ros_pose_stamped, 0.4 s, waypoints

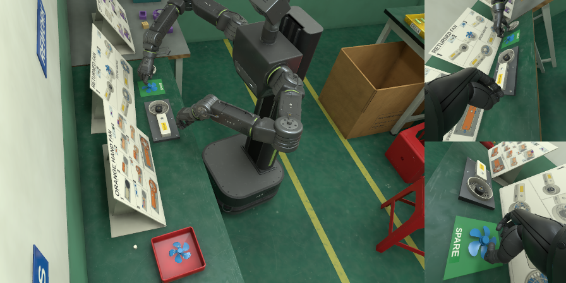R 488 -267 42, 0 0 -100, 68 73 0, 17, tips 14 19 91, 14 60 91, 5 37 62, -8 34 56, -18 33 50. L 463 120 124, 0 0 -100, -50 87 0, 0, tips 12 -41 100, 21 -39 103, 3 -42 105, -10 -42 102, -24 -44 92. Base. Camera 872 951 1169, -35 -53 -77, -89 44 9
right_pose: {position: {x: 0.4879, y: -0.2669, z: 0.0422}, orientation: {x: -0.364, y: -0.931, z: 0.001, w: 0.001}}
right_gripper: {position: 0.0174}
right_thumb: {thumb_x: 0.0139, thumb_y: 0.0186, thumb_z: 0.0908}
right_index: {index_x: 0.0138, index_y: 0.0605, index_z: 0.0913}
right_middle: {middle_x: 0.0052, middle_y: 0.0366, middle_z: 0.0624}
right_ring: {ring_x: -0.0084, ring_y: 0.0336, ring_z: 0.0558}
right_little: {little_x: -0.0180, little_y: 0.0331, little_z: 0.0503}
left_pose: {position: {x: 0.4630, y: 0.1195, z: 0.1236}, orientation: {x: 0.258, y: -0.966, z: -0.001, w: 0.001}}
left_gripper: {position: 0.0000}
left_thumb: {thumb_x: 0.0116, thumb_y: -0.0405, thumb_z: 0.1002}
left_index: {index_x: 0.0208, index_y: -0.0391, index_z: 0.1031}
left_middle: {middle_x: 0.0031, middle_y: -0.0421, middle_z: 0.1055}
left_ring: {ring_x: -0.0104, ring_y: -0.0423, ring_z: 0.1023}
left_little: {little_x: -0.0235, little_y: -0.0440, little_z: 0.0920}
base: {forward: 0.0000, left: 0.0000, turn_left: 0.000}

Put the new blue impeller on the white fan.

right_pose: {position: {x: 0.4880, y: -0.2627, z: 0.0196}, orientation: {x: -0.365, y: -0.931, z: 0.001, w: 0.001}}
right_gripper: {position: 0.0164}
right_thumb: {thumb_x: 0.0139, thumb_y: 0.0200, thumb_z: 0.0908}
right_index: {index_x: 0.0138, index_y: 0.0598, index_z: 0.0915}
right_middle: {middle_x: 0.0049, middle_y: 0.0366, middle_z: 0.0626}
right_ring: {ring_x: -0.0084, ring_y: 0.0330, ring_z: 0.0557}
right_little: {little_x: -0.0178, little_y: 0.0330, little_z: 0.0505}
left_pose: {position: {x: 0.4629, y: 0.1193, z: 0.1236}, orientation: {x: 0.258, y: -0.966, z: -0.001, w: 0.001}}
left_thumb: {thumb_x: 0.0072, thumb_y: -0.0345, thumb_z: 0.1021}
left_index: {index_x: 0.0214, index_y: -0.0396, index_z: 0.1035}
left_middle: {middle_x: 0.0031, middle_y: -0.0413, middle_z: 0.1047}
left_ring: {ring_x: -0.0104, ring_y: -0.0432, ring_z: 0.1023}
left_little: {little_x: -0.0234, little_y: -0.0439, little_z: 0.0920}
base: {forward: -0.0001, left: -0.0002, turn_left: 0.000}
